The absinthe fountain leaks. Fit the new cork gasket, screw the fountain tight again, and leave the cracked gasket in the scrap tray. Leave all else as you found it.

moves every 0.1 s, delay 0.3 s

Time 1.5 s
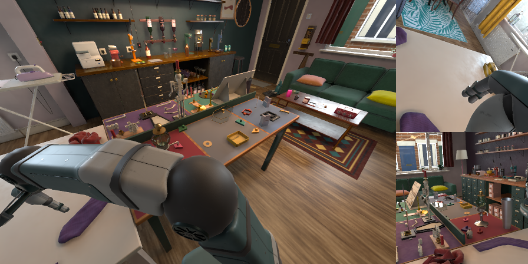C538 R385609298500600501403500523096t515488623i521606624m504606625e499545273

hold
Rm500498500
Ri498500500m500481499
Ri496500500m500456485
Ri495500500m501444462
Rm502457456
Ri498500500m502481467
Rm501495486
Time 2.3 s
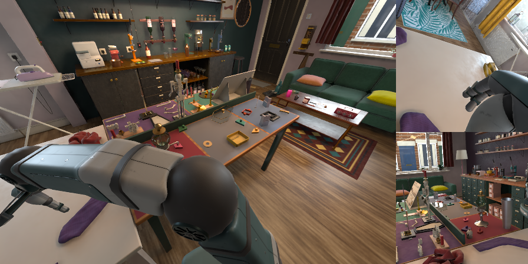C538 R385609298500600501403500523092t515488623i519606624m504586623e499545273

Rm501498493
Rm500500495
R501493500
R502484501500501500500
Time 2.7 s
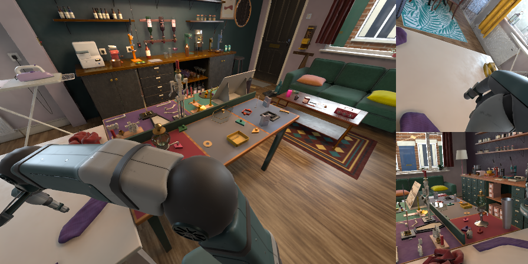C538 R385609298500600501403500523071t515488623i516605624m506544579e499545273

R507472507499504501500
R514464514497507502500t500501500i499499500
R523465522496511504500t500512501i499489501
R530475528495515505500t500512501
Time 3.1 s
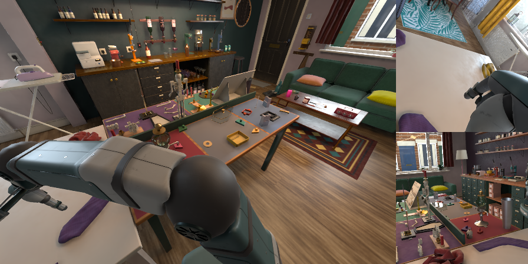C538 R385606298500600500403500524072t515488623i516605624m506544574e500545273

R533485532494517506500t500515501i500485501
R533491533494517506500t500513500i500487500
R534494532495517506500t500513500i500487500
R534494532495517506500t500507500i500494500
